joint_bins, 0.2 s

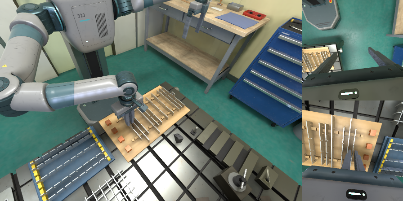R joints 83 33 -87 98 -96 90 68, 618 -151 74, 0 0 -100, -4 -100 0, 13. L joints 118 72 -95 111 -74 107 -138, 480 449 300, 0 0 -100, 0 100 0, 128. Torso joints 584. Base. Camera 907 -340 662, -42 48 -77, 69 72 8

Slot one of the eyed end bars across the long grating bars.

126 128 127 127 126 126 128 25 128 128 128 128 128 128 128 255 128 128 128 128
